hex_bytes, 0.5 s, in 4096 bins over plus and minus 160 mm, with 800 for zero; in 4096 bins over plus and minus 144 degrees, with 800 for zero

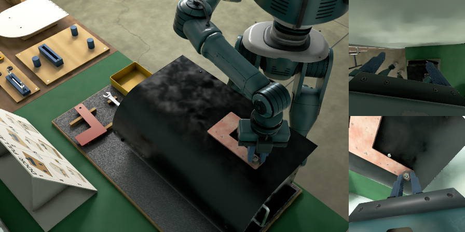R 204 817 555, 1 100 0, 100 -1 -3, 20. L 426 506 511, 27 94 -19, -87 16 -47, 110. Base. Camera 1106, 0 77 64, 100 0 0

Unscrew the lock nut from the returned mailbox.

7F37F97FC7FB802ABBD1E800800800800800800000800800800
